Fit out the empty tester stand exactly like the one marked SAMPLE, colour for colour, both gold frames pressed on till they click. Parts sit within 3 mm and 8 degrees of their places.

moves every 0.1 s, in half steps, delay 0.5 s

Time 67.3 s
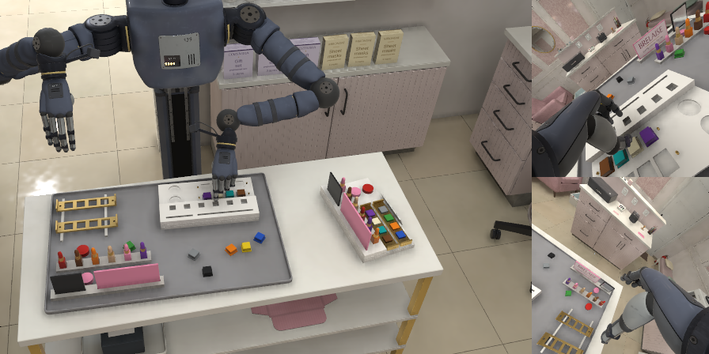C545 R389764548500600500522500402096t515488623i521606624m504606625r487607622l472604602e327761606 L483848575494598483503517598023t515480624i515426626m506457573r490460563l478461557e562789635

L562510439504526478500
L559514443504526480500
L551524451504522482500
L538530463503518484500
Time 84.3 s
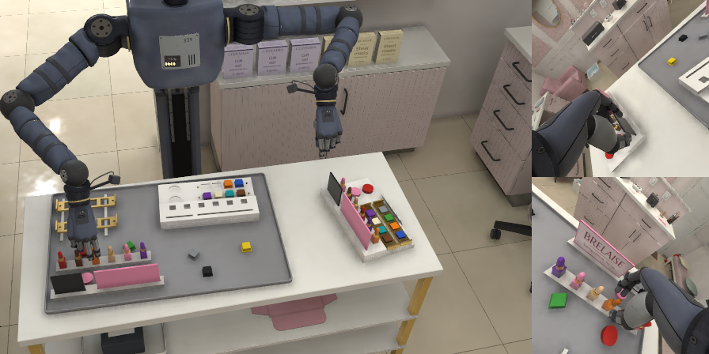C545 R398849520500600500525500403032t515523624i524570625m507570625r490540566l479539560e336790601 L559817597500600499488501599021t515478624i515428625m506456574r490460566l479461560e581765699

R498502500t500505500i500496500m500496500
R496514499502506500500t500506500
R494524499502512498500i500496500m500496500
R496522499502510498500t500504500i500496500m500496500
R498512500t500504500i500496500m500496500
R502506500t500504500i500495500m500495500
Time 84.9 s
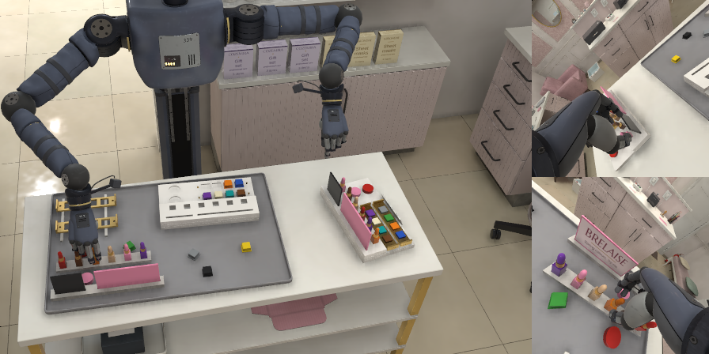C545 R398850520500600500525500403032t515523624i524570625m507570625r490540566l479539560e336791601 L562817597500600499488501599021t515478624i515428625m506456574r490460566l479461560e581765699

Rt500504500i500495500m500495500
R500500500t500499500i500495500m500498500
Rt500505498i500499499r500500499
R500494500t501512496i499497498m499497498r500500497l500500498
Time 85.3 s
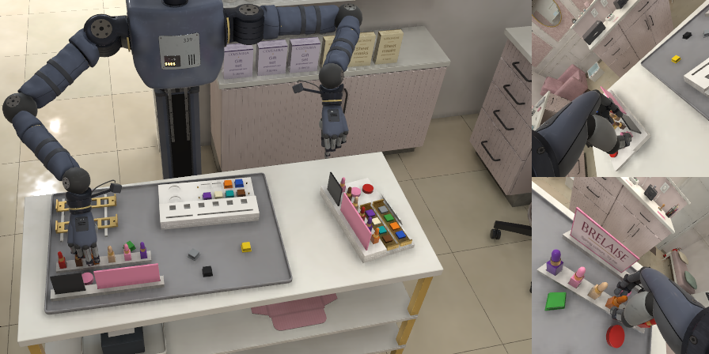C545 R397854519501600501519501402020t515530624i524564625m507565625r490540566l479539560e337793601 L562817597500600499488501599021t515478624i515428625m506456574r490460566l479461560e581765699

R500484500t502517495i499496498m499495497l501500497
R500470500t502514496i499494498m500494497r500500497
R500458502i499493498r500500497l501501497
R504440503t501512496r500500497
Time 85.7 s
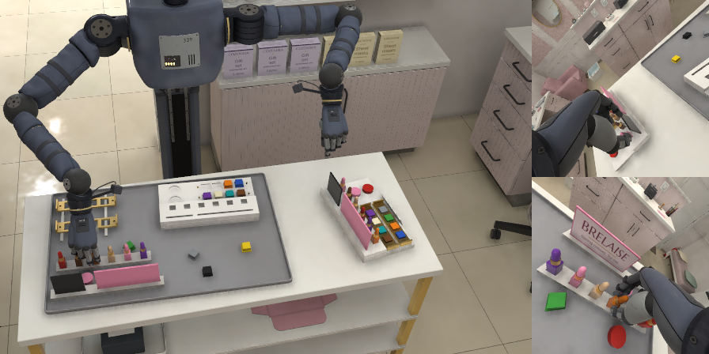C545 R397855519501600501519501402016t515530625i524560626m507561625r490540566l479539560e338793601 L562817597500600499488501599021t515478624i515428625m506456574r490460566l479461560e581765699

R509424504r500500497l500500498
R524414513500500502500r500500497l500500498
R542412523498500502500
R564428536498500502500r500501497l500501498
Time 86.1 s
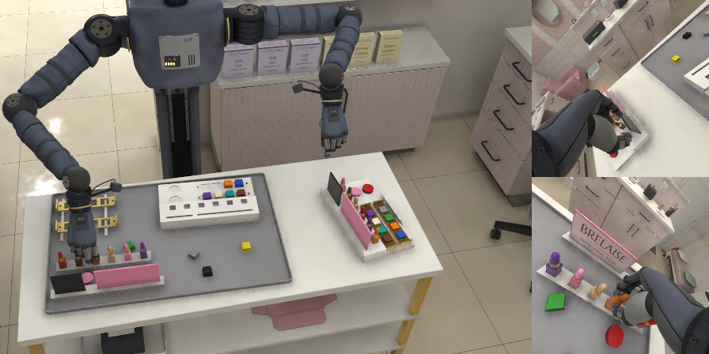C545 R397851519501600501519501402013t515533624i524562625m506562625r490540563l479539557e337791601 L562817597500600499488501599021t515478624i515428625m506456574r490460566l479461560e581765699

R580448545498502502500
R590470549497502504500
R593490552497500504500r500501499l500501499
R595504553498500502500
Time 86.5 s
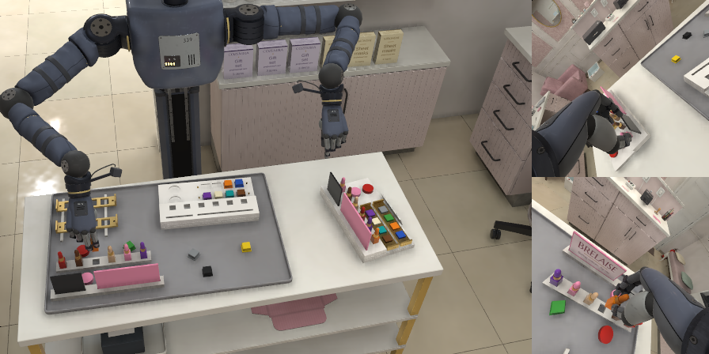C545 R400834521500600500519500402013t515533624i524561625m507562625r490540559l479540554e336785599 L561817597500600499488501599021t515478624i515428625m506456574r490460566l479461560e581765699

R595510553498500502500
R595512553497500504500r499501499
R595514553
R595514555498500502500
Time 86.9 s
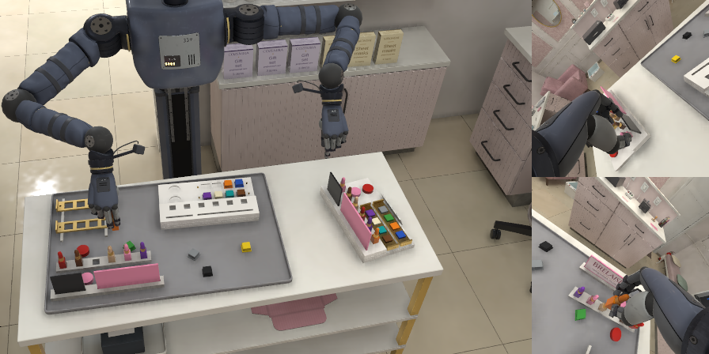C545 R418824531498600498518498402013t515533624i524561625m507562625r490541557l478541552e344786593 L562817597500600499488501599021t515478624i515428625m506456574r490460566l479461560e581765699

R593514554496500501500
R593514554495500503500e591502476
R595514553e596478473
R595512553498502502500e597458473
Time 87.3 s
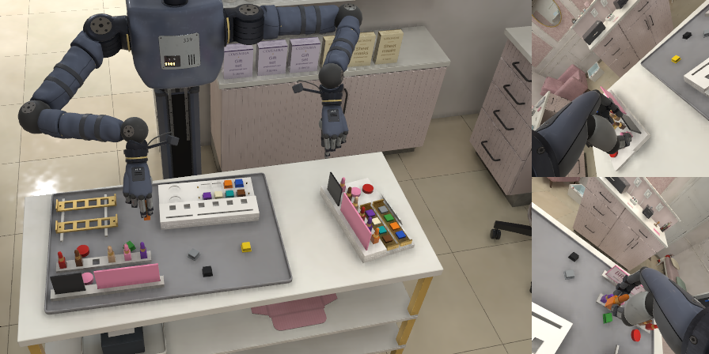C545 R438826542497600496518496402013t515533624i524561625m507562625r490542556l478542551e359790586 L562817597500600499488501599021t515478624i515428625m506456574r490460566l479461560e581765699

R595512553498502502500e605448479
R593512554497500504500e608456490
R593514554497500504500e612462501
R593516554496500501500e610480513
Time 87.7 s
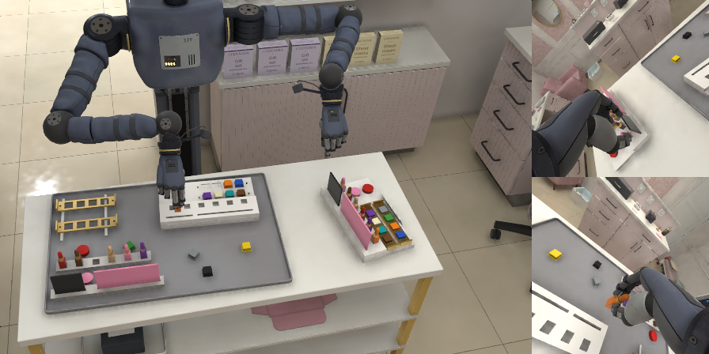C545 R459830554495600493518494402013t515533624i524561625m507562625r490542556l478542551e378790581 L562817597500600499488501599021t515478624i515428625m506456574r490460566l479461560e581765699

R591516552496500501500e605508526
R580520545e589528533
R566520538498500502500e573528534
R542522525e546518524
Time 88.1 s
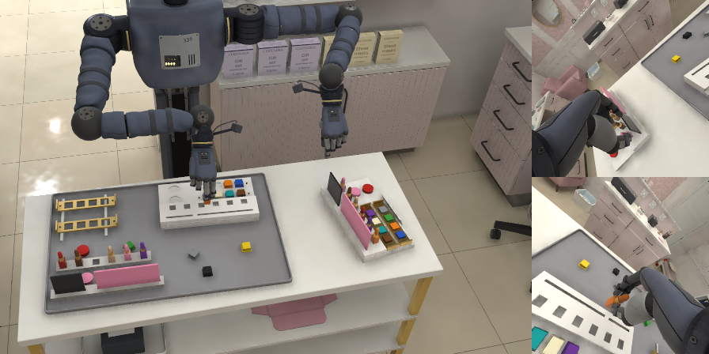C545 R479832565493599491517492402013t515533624i524561625m507562625r490542556l478542551e402781578 L562817597500600499488501599021t515478624i515428625m506456574r490460566l479461560e581765699

R520520512
R505512503
hold
R498500500
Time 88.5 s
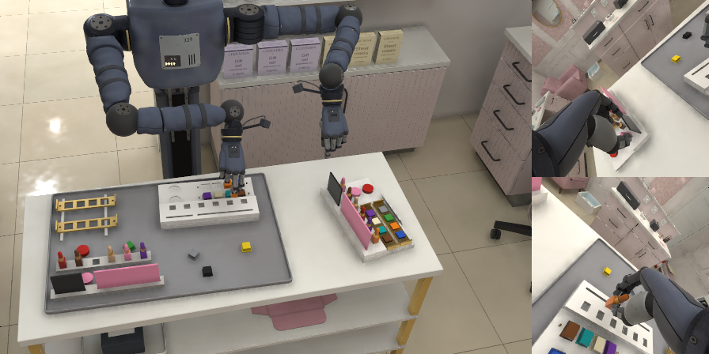C545 R498836575491599489517490402013t515533624i524561625m507562625r490542556l478542551e421784585 L562817597500600499488501599021t515478624i515428625m506456574r490460566l479461560e581765699

hold
R500504500
R498520502498502498500
R496536501497504495500
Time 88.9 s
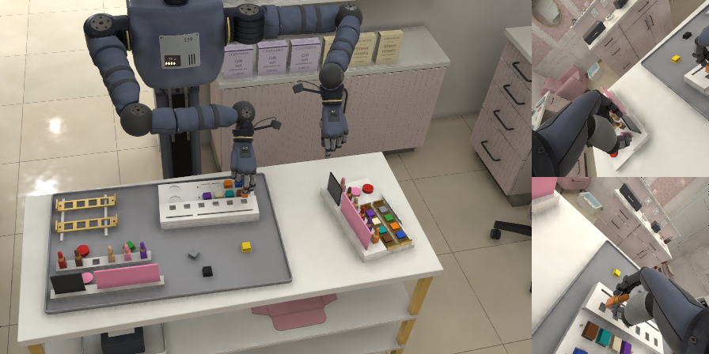C545 R502840577491599488517490402013t515533624i524561625m507562625r490542556l478542551e424785586 L562817597500600499488501599021t515478624i515428625m506456574r490460566l479461560e581765699

R496532501497504495500
R498516502
R502506502
R504502503500500498500
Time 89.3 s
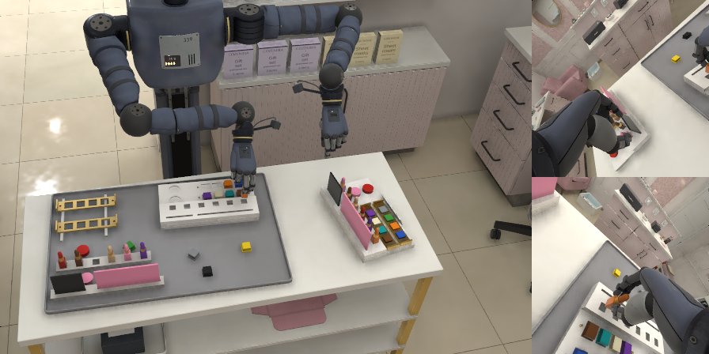C545 R502841577491599488517489402013t515533624i524561625m507562625r490542556l478542551e424786586 L562817597500600499488501599021t515478624i515428625m506456574r490460566l479461560e581765699

R498504500508500493500
R493508492517498489500
R492514490517498487500
R493516492512500490500
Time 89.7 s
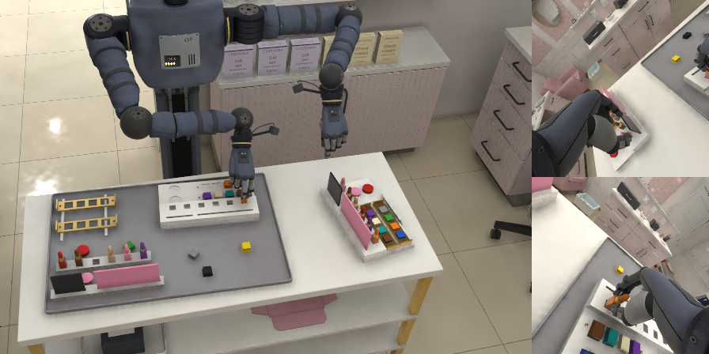C545 R501846578493599486514488402013t515533624i524561625m507562625r490542556l478542551e424789587 L562817597500600499488501599021t515478624i515428625m506456574r490460566l479461560e581765699

R496512497507500495500
hold
Rt502512497m499493497r500501500
hold
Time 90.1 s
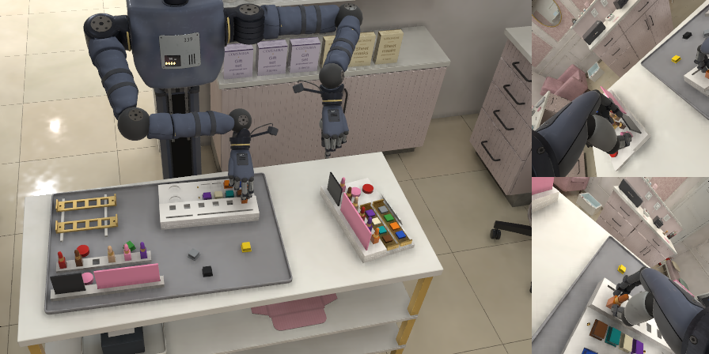C545 R501848577499600494515494401013t515533624i524561625m507562625r490542556l478542551e419791586 L562817597500600499488501599021t515478624i515428625m506456574r490460566l479461560e581765699

Rt502509498i499495499m499495498
R498500500t500503499i500498499m500498499
Rt500499500i500501500m501501500r500499500
R500500500t500498500i500502500m501502500
